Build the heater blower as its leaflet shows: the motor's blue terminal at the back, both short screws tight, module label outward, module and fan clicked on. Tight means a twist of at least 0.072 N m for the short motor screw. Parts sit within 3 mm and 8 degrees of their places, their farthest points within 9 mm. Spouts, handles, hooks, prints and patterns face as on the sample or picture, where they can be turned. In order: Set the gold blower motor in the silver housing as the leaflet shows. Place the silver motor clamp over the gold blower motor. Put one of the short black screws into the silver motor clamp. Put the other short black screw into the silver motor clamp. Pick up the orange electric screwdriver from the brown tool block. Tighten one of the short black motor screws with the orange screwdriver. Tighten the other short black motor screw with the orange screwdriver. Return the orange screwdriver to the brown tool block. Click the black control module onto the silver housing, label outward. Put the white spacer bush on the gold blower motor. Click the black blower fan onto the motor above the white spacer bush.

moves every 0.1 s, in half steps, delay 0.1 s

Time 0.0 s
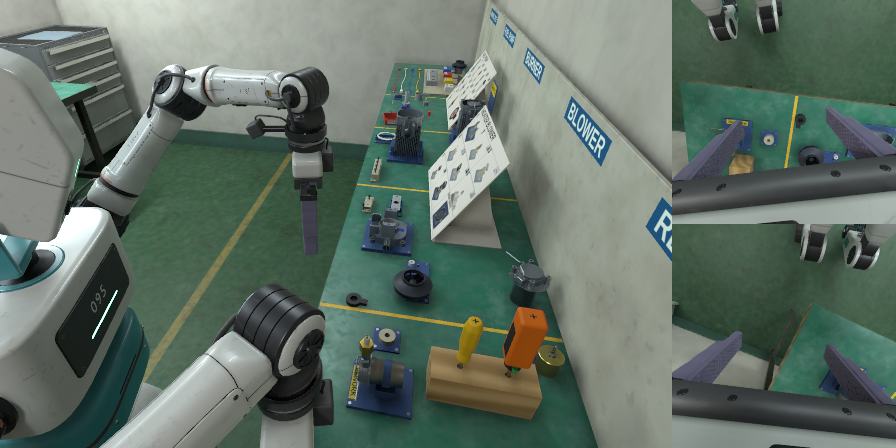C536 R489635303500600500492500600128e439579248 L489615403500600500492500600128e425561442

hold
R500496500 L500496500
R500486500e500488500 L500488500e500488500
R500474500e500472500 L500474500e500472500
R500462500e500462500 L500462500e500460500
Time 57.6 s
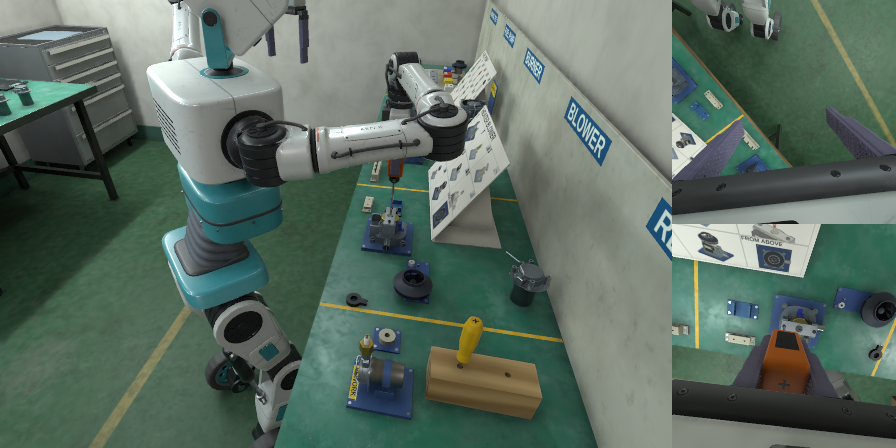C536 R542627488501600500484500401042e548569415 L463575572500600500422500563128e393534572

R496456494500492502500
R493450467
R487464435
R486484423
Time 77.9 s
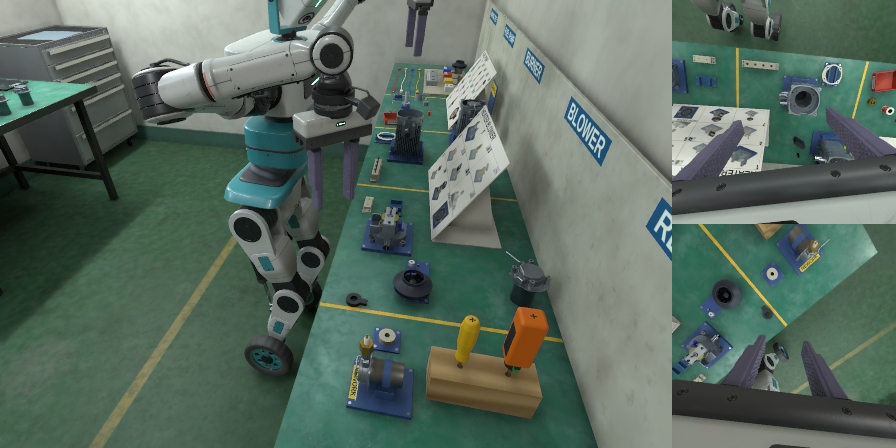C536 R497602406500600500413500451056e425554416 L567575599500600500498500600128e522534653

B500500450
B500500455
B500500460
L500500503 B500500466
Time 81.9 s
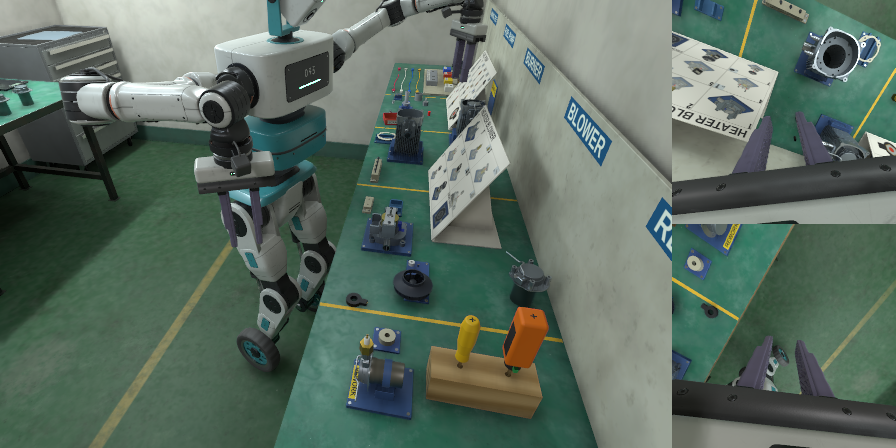C536 R458621399500600500403500476036e389560428 L607597593499600500463500593037e551550639

R500542500 L564588551501464497500e516542502
R500542500 L554600544501470497500e513550505
R500538500 L547606536499474498500e514550503
R500530500 L539610529499480498500
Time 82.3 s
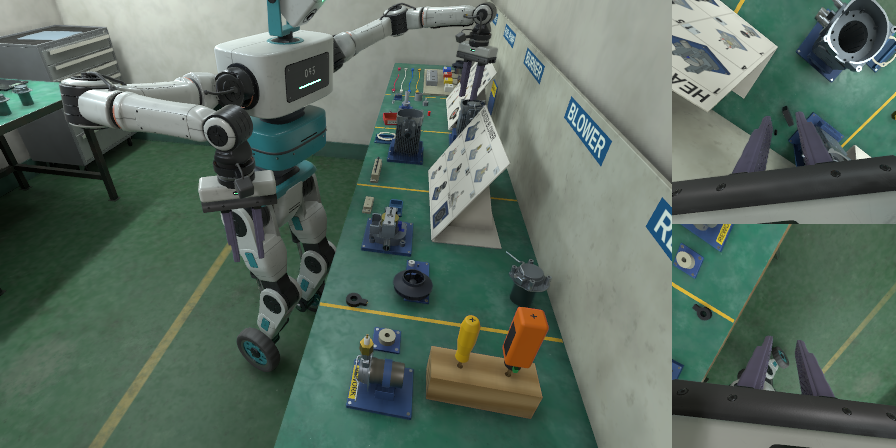C536 R458630399500600500403500476036e388561427 L620617604499600500440499580037e554558638

R500520500 L535612526501482497500
R500510500 L532612523501484497500
L529608520499484498500
R500500500 L526598519499486498500
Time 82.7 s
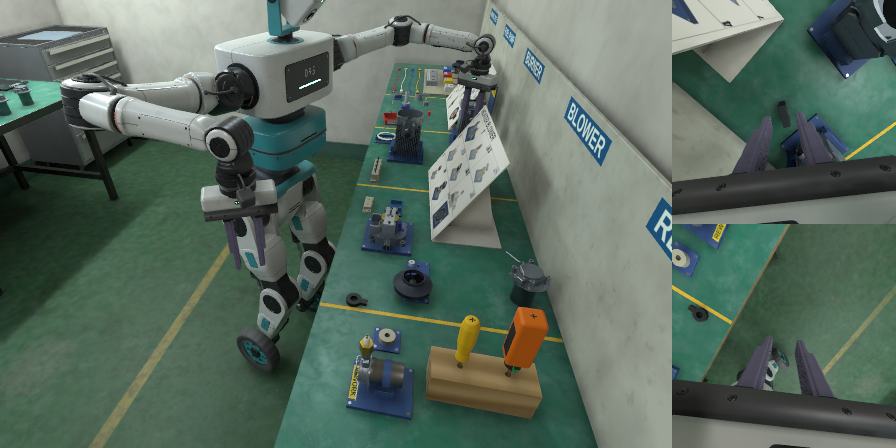C536 R458634399500600500403500476036e388562427 L628642610499600500430499571037e558566637

L522584516499488498500
L516566512499490498500
L513552510499492498500
L510534507
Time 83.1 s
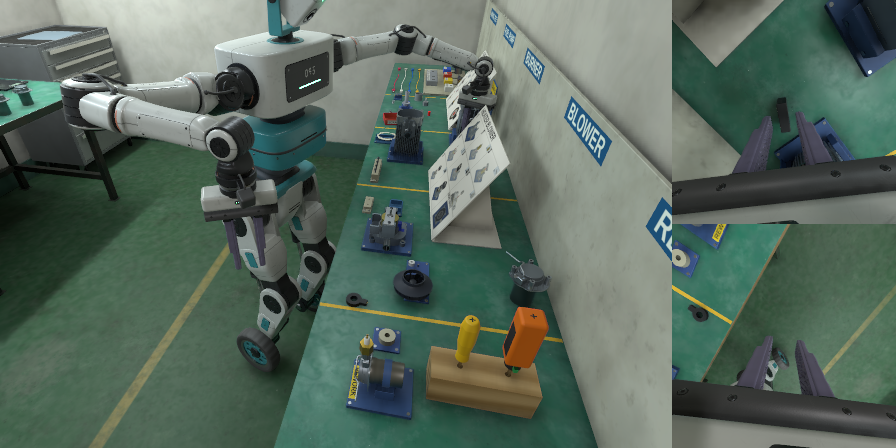C536 R458634399500600500403500476036e388562427 L632659613500600500424500565037e561572632

L506520504500498500500
L503510501
hold
hold
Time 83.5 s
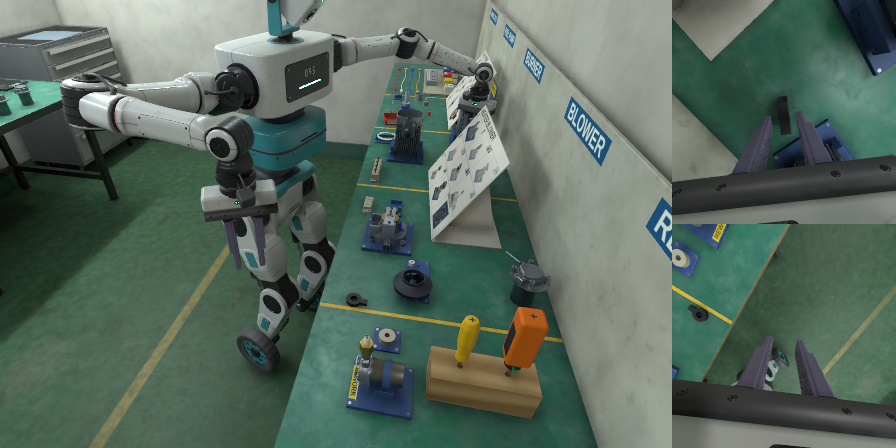C536 R458634399500600500403500476036e388562427 L633663614500600500423500564037e563575630

hold
L501510502
L501520502502502499500
L500522500
L500516500500502500500
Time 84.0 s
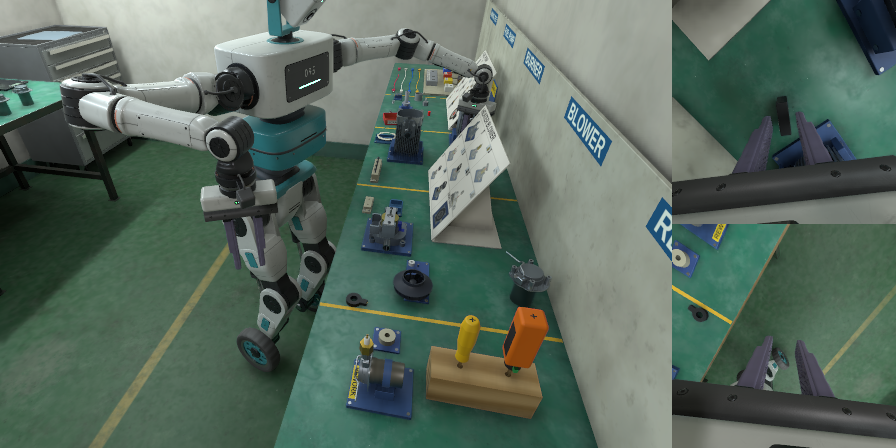C536 R458634399500600500403500476036e388562427 L633665614500600500423500564037e563575630

L500508500
hold
hold
L500500500500500500463
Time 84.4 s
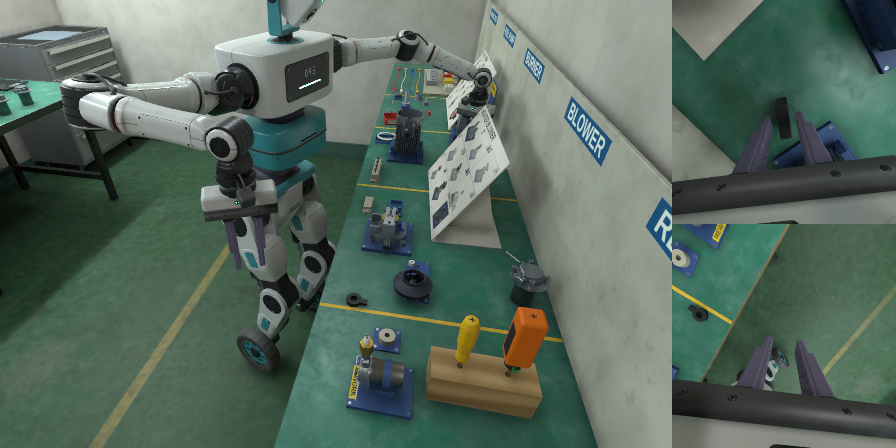C536 R458634399500600500403500476036e388562427 L633667614500600500424500565037e563576629

hold
hold
hold
hold
hold
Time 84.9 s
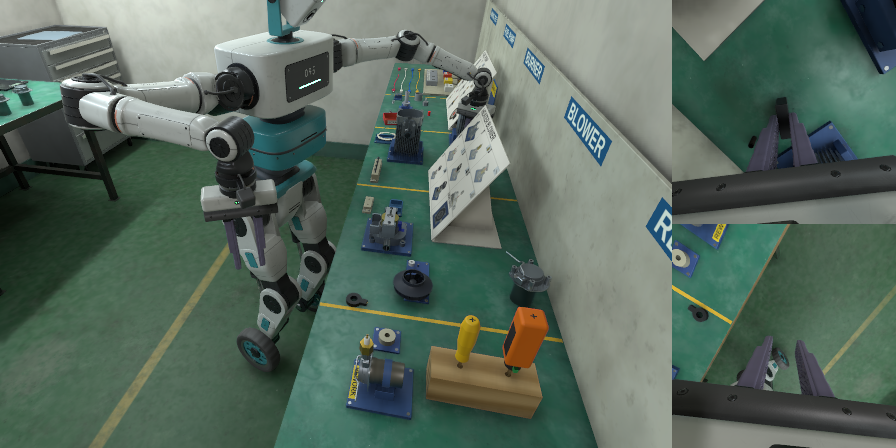C536 R458634399500600500403500476036e388562427 L633668614500600500424500565017e563576629

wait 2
L500488500
L500470500
L500444500
L499418498500502500500
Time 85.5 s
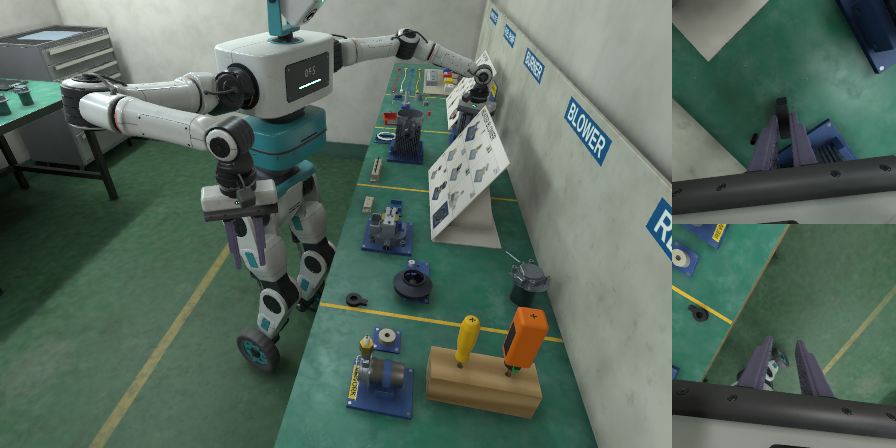C536 R458634399500600500403500476036e388562427 L633663614500600500424500565017e563575630

L491398489500508500500
L481386478500512500500
L475384467501518502500
L470388461501522502500
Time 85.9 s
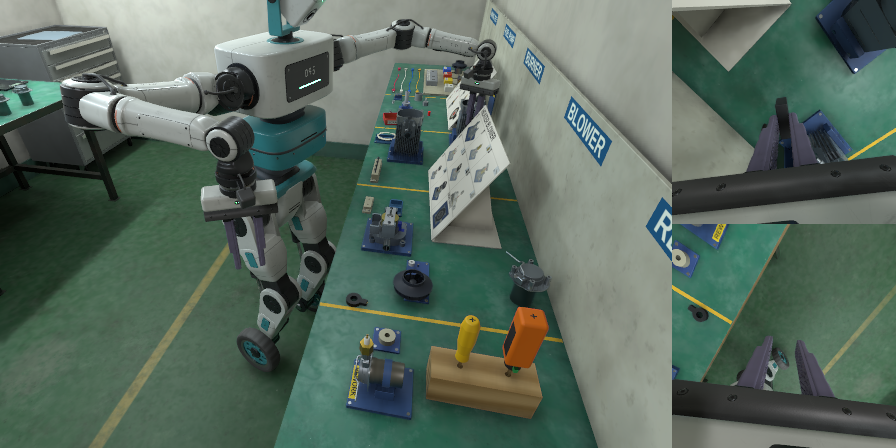C536 R458634399500600500403500476036e388562427 L630640611501600500428501570017e559568635

L465390456501524502500
L462390453501526502500e492460497
L461392451499528503500
L461394451498528501500
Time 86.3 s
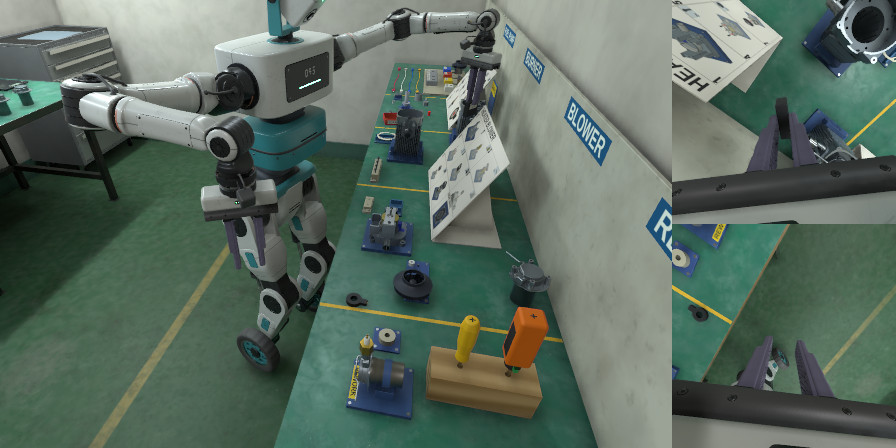C536 R458634399500600500403500476036e388562427 L623616601501600500443500582017e557561636

L457402442500532500500
L449416433501538502500
L439438420501546502500
L429462409501552502500e502474479
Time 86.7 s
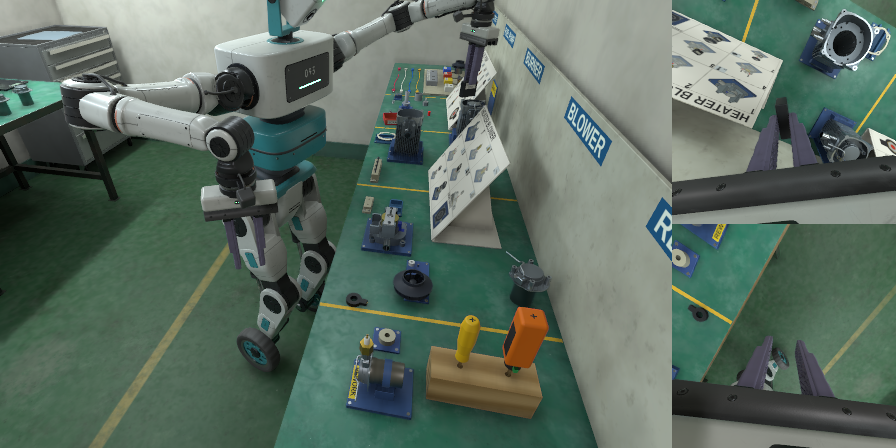C536 R458634399500600500403500476036e388562427 L613596588501600500466500594017e557554633

L426488406500554500500e503480481
L425506404498554501500e507486477
L427522403499554503500e512492473
L427532403499554503500e515492465
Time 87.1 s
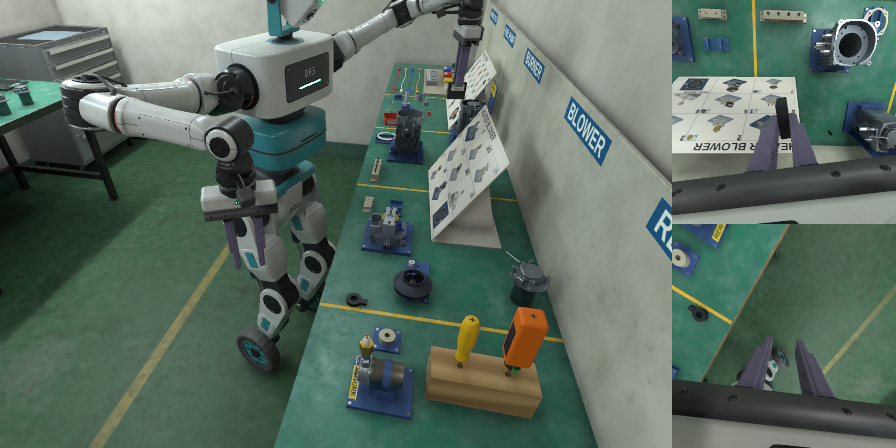C536 R458634399500600500403500476036e388562427 L597594567501600501507499600017e557549628

L427540403499552503500e515494460
L428544405497552503500e517496455
L431548408498552501500e519496448
L431552408498552501500e520500441
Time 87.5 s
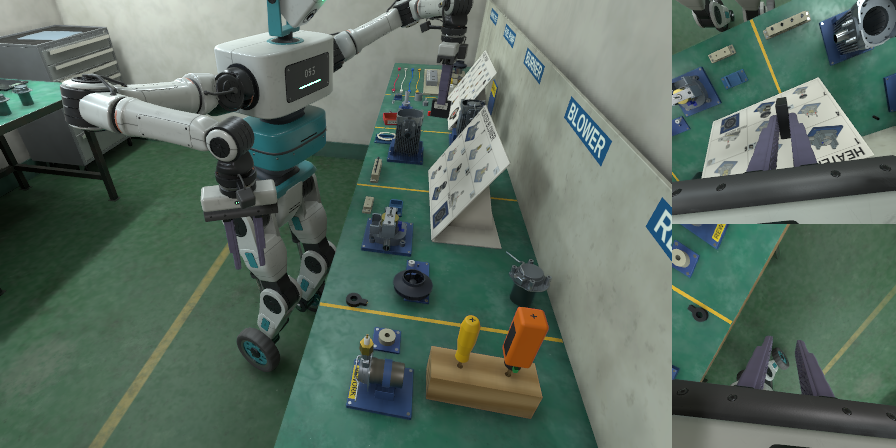C536 R458634399500600500403500476036e388562427 L581602547500600501545499589017e561547619

L429552409498552501500e520502432
L429552409499550503500e517502425
L432552410499550503500e514504417
L431552408498550501500e512510412
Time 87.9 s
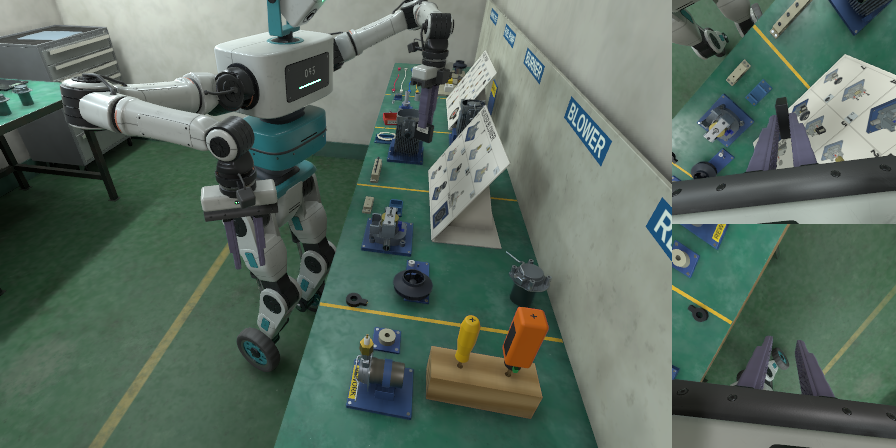C536 R458634399500600500403500476036e388562427 L566614527500600501576499565017e565547604

L431550408498550501500e507514407
L432550410498550501500e499516404
L432550410498552501500e492518401
L432550410498552501500
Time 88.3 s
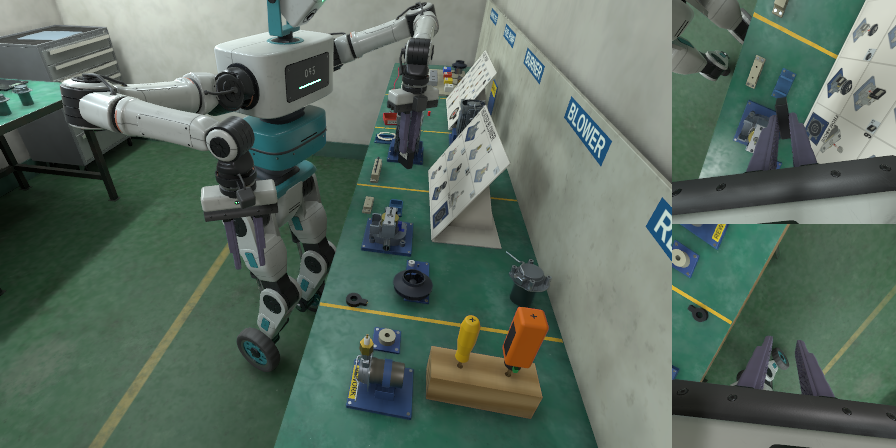C536 R458634399500600500403500476036e388562427 L551625508500600501595499532017e566549583

L433554412498548501500
L438558418498546501500
L447560429497540499500
L458560444497530499500
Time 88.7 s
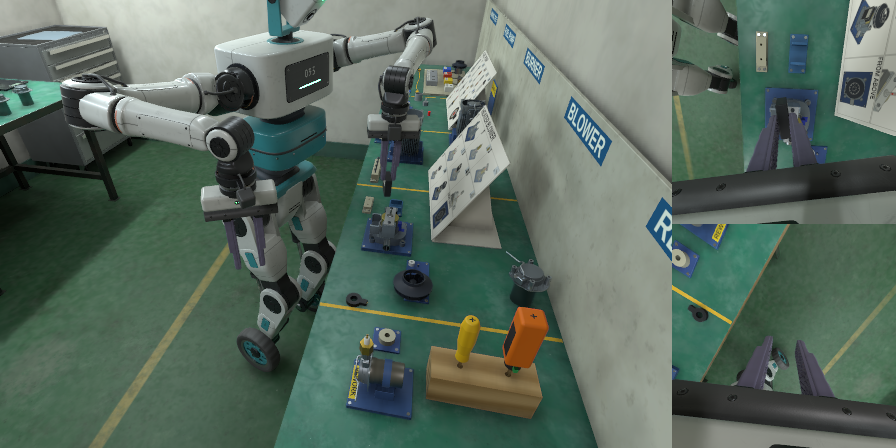C536 R458634399500600500403500476036e388562427 L536637489500600501600500496017e562556561

L472556462498520501500
L485548476498514501500
L492534486
L495522493500504500500
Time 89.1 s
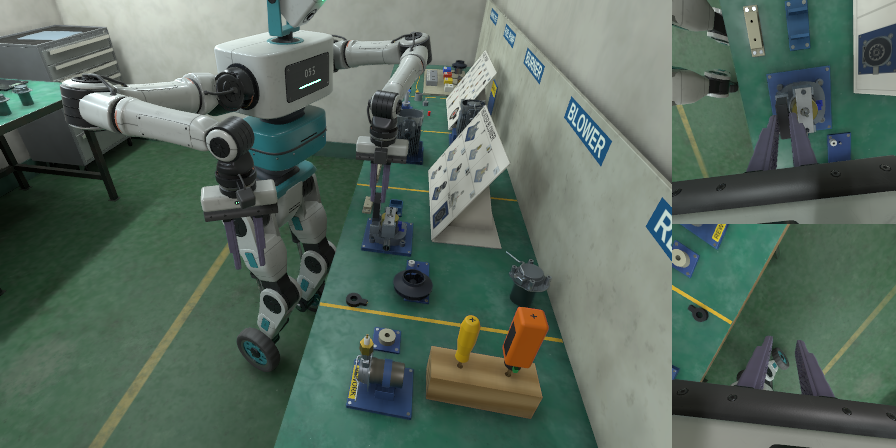C536 R458634399500600500403500476036e388562427 L530648482500600500598500481017e558564550

L497510499500502500500
hold
hold
hold
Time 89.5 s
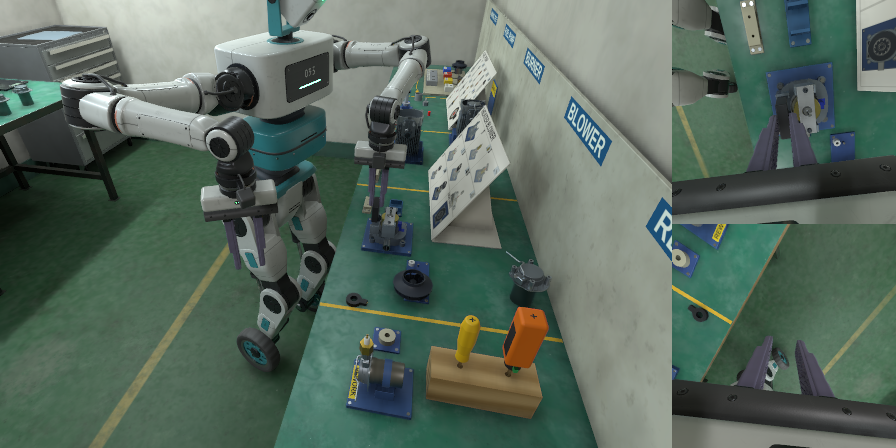C536 R458634399500600500403500476036e388562427 L530650481500600500598500480017e557566549

L502500499
L502504499
L502508499
L502510499
L502512499
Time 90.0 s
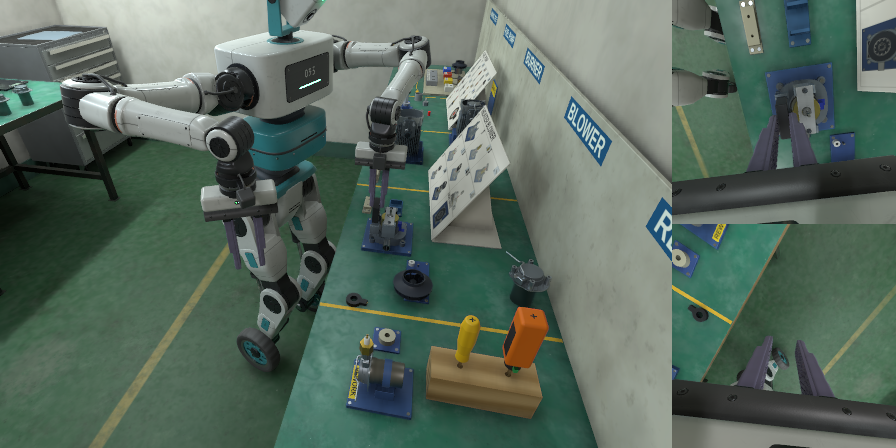C536 R458634399500600500403500476036e388562427 L530651481500600500598500480017e557567549

L502512499e500500500
L500510500e500500500
L500506500e500500500
hold
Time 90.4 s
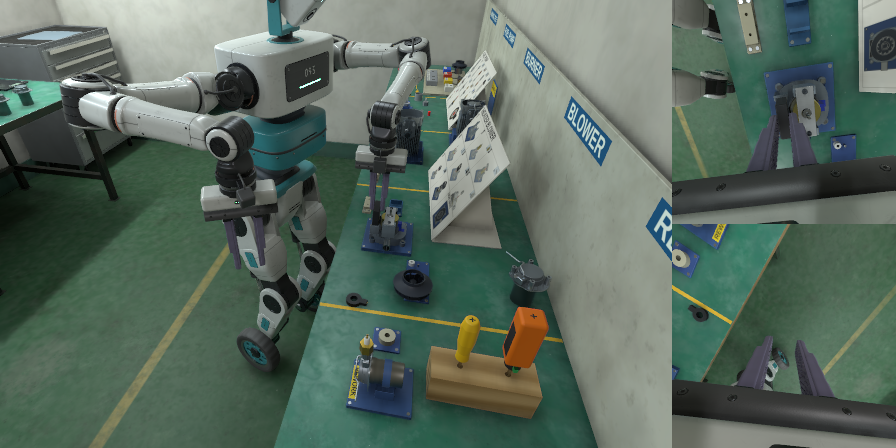C536 R458634399500600500403500476036e388561427 L531654481500600500598500480017e557567548

hold
hold
L500506500
L500512500
L500518500
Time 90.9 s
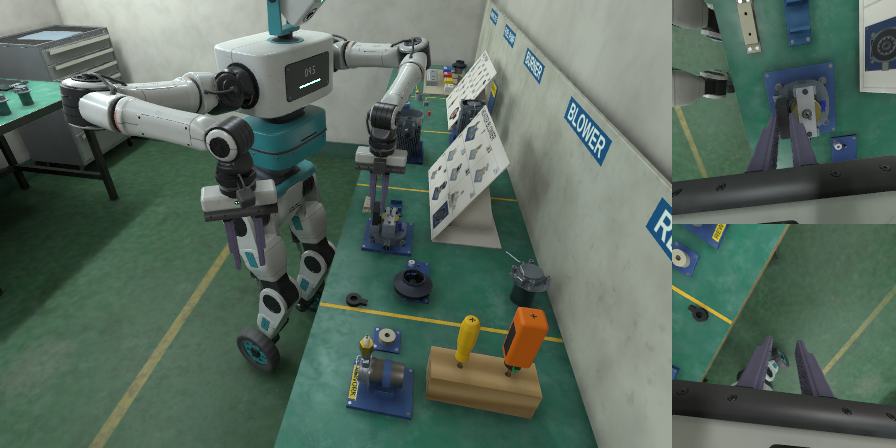C536 R458634399500600500403500476036e388561427 L531655481500600500598500480017e557568548

L500520500
L500520500
L500522500
L500524500
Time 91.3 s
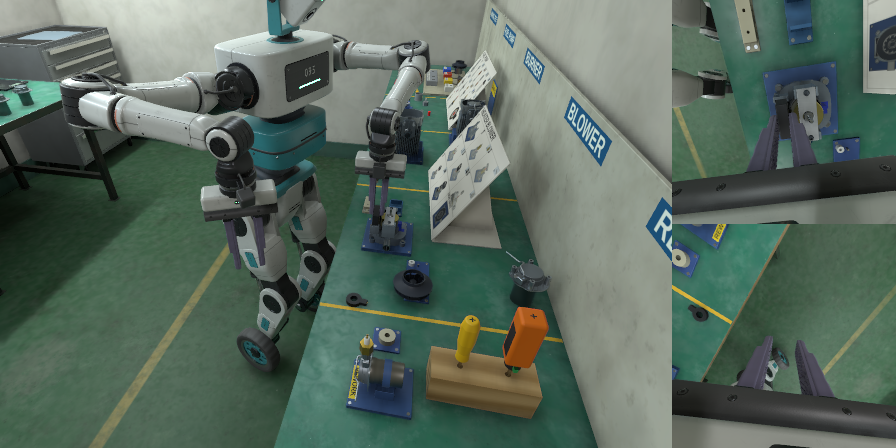C536 R458634399500600500403500476036e388561427 L530658481500600500598500480017e557569548

L500522500
L500528500
L500534500
hold
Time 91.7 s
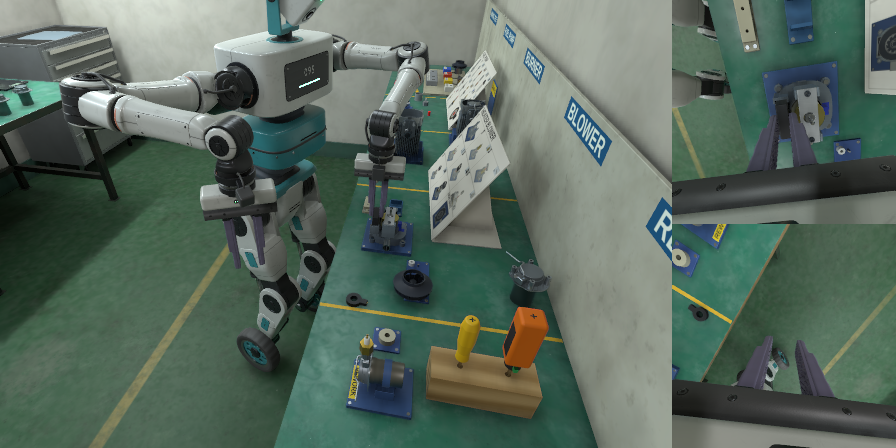C536 R457634399500600500403500476036e388561427 L530659481501600500598499480017e557570547

hold
L502528499
L502522499
L500514500
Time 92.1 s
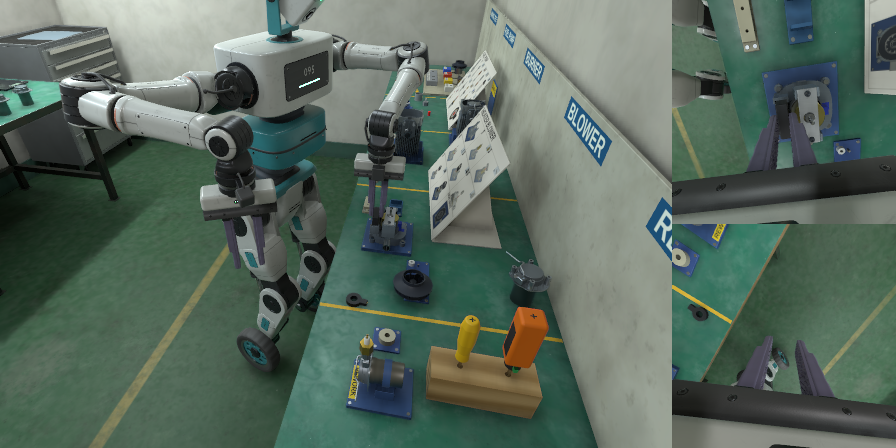C536 R457634399500600500403500476036e388561427 L530659481501600500598499480017e557570547

L500504500
L500500500
L500496500
hold
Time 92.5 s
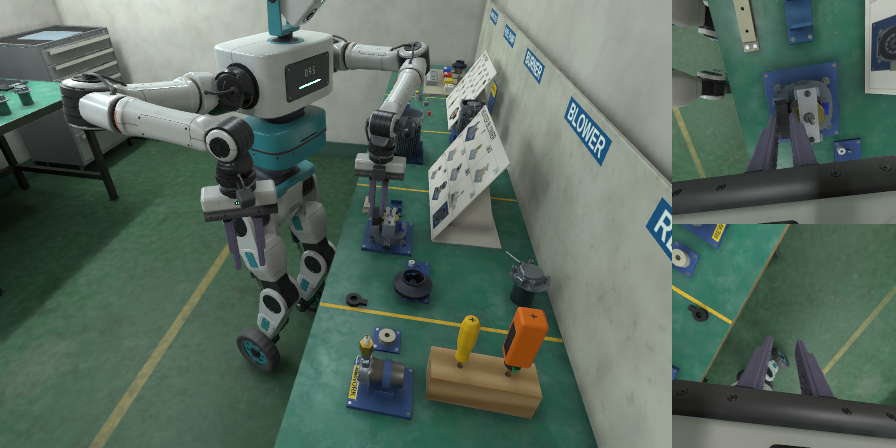C536 R458634399500600500403500476036e388562427 L530659481500600500598500480017e557570548

hold
L500500500
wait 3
L500500500500500500510
L500500500500500500509
hold
hold
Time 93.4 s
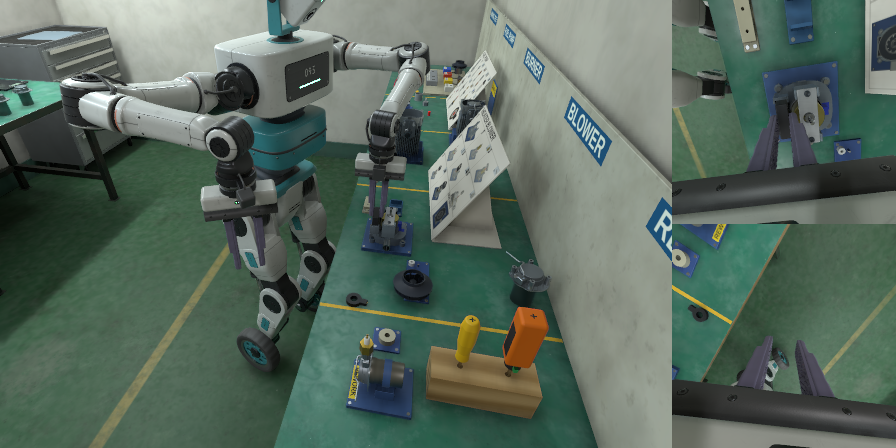C536 R458634399500600500403500476036e388561427 L530659481500600500598500480017e557570548

hold
hold
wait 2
R510502507500498500500 L500488500
R523506512500496500500 L502472504
